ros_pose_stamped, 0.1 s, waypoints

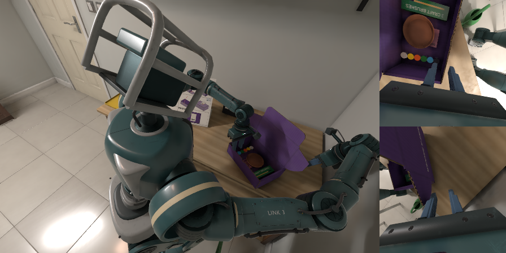R 629 -210 177, 1 35 -94, 100 -1 0, 29. L 439 31 101, 0 -12 -99, -100 2 0, 28. Base. Camera -23 -342 776, 32 63 -71, 90 -43 3
right_pose: {position: {x: 0.6289, y: -0.2102, z: 0.1767}, orientation: {x: -0.700, y: -0.691, z: -0.128, w: 0.125}}
right_gripper: {position: 0.0292}
left_pose: {position: {x: 0.4395, y: 0.0307, z: 0.1006}, orientation: {x: 0.699, y: -0.712, z: 0.042, w: 0.044}}
left_gripper: {position: 0.0283}
base: {forward: 0.0000, left: 0.0000, turn_left: 0.000}

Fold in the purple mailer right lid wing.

right_pose: {position: {x: 0.6283, y: -0.2111, z: 0.1615}, orientation: {x: -0.698, y: -0.693, z: -0.129, w: 0.124}}
left_pose: {position: {x: 0.4420, y: 0.0300, z: 0.0755}, orientation: {x: 0.700, y: -0.711, z: 0.043, w: 0.042}}
left_gripper: {position: 0.0258}
base: {forward: 0.0001, left: 0.0002, turn_left: 0.000}
